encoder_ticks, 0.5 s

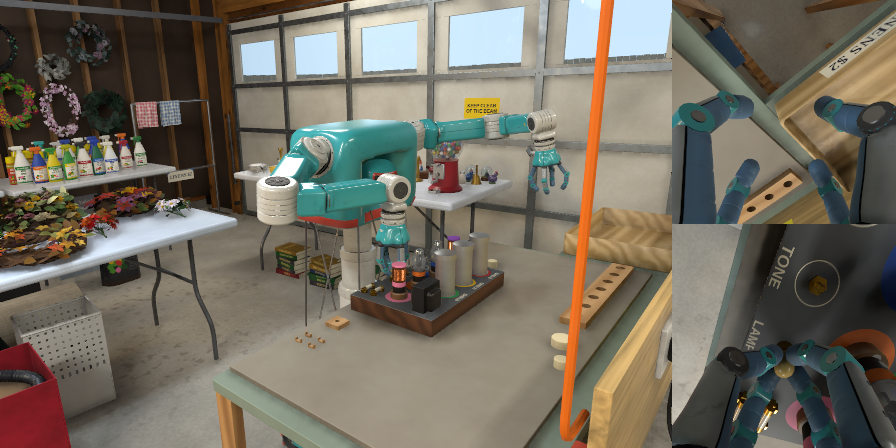R joints 47 72 -50 131 -101 91 -90, 340 -298 86, 0 -1 -100, 91 -41 1, 10, tips 0 -11 124, 11 0 123, 0 12 124, -12 0 124. L joints 77 65 -61 94 -98 97 140, 523 340 208, 14 14 -98, -10 99 13, 63, tips 0 38 123, 38 0 123, 0 -38 123, -39 0 123. Torso joints 429. Base. Camera 995 -1297 546, -62 74 -27, 77 63 -4
2585,2869,1476,3538,898,3080,1030,10,0,-11,124,11,0,123,0,12,124,-12,0,124,2922,2789,1359,3123,935,3150,3638,63,0,38,123,38,0,123,0,-38,123,-39,0,123,429,0,0,2048

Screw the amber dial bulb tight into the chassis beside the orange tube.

2572,2861,1493,3535,896,3090,1277,0,0,1,119,-1,0,117,-1,-1,117,3,0,116,2922,2789,1359,3122,935,3150,3638,64,0,38,123,38,0,123,0,-39,123,-38,0,123,429,0,0,2048
